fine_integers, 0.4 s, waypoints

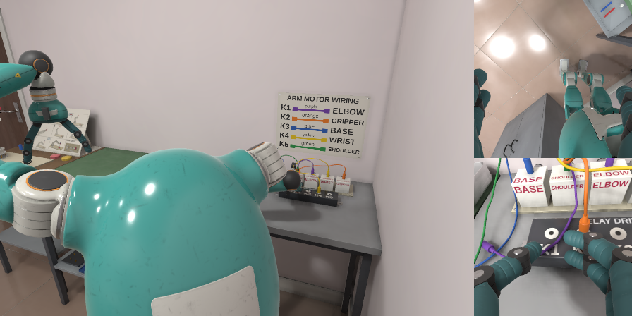R 369 -561 891, 70 -49 -52, -61 -78 -9, 22, tips 0 -20 145, 12 19 146, -12 19 146. L 366 244 1180, 0 0 -100, 0 -100 0, 126, tips 0 75 145, 12 -74 147, -12 -74 147. Base. Camera -541 104 1453, 85 -39 -36, -42 -91 -1
36869,-56145,89074,23831,-8920,13845,2202,0,-1999,14540,1152,1882,14628,-1152,1945,14626,36605,24380,117951,31380,-1,42,12610,0,7514,14544,1151,-7404,14655,-1151,-7405,14655,0,0,0

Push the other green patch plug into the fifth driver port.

41029,-51900,89526,26907,-12051,8102,2185,0,-1994,14546,1151,1923,14594,-1152,1934,14619,36591,24369,117934,31380,-1,39,12610,0,7515,14544,1151,-7405,14655,-1151,-7405,14655,-10,-23,-5
